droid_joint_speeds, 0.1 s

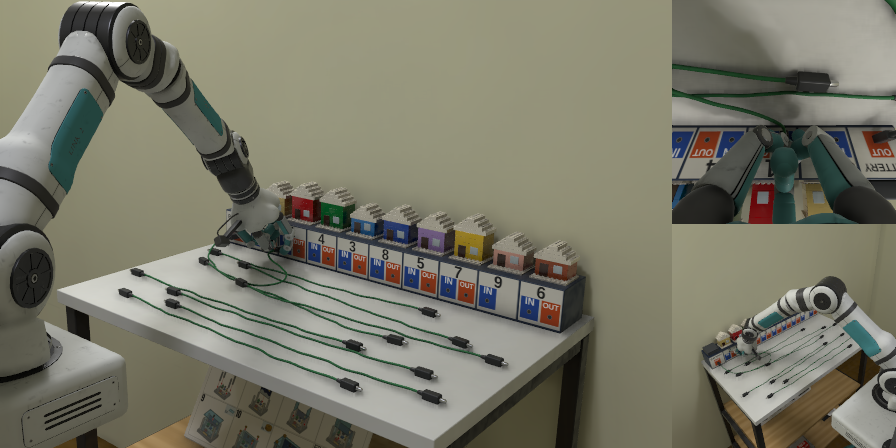R joints -20 40 87 -25 25 4, 761 211 29, 53 1 -85, 68 59 43, 21, tips 0 13 127, -13 10 110, 11 15 147, 14 -19 84, -18 -6 146. Torso joints 541. Base. Camera -357 -831 504, 76 60 -27, 62 -78 2

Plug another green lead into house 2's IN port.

[0.04, -0.13, 0.17, 0.27, -0.12, -0.51, 0.82, 0.000, -0.001, -0.016, 0.000, 0.000, 0.000, 0.000, 0.000, 0.000, 0.000, 0.000, 0.000, 0.000, 0.000, 0.000, 0.000, 0.000, 0.000, 0.00]
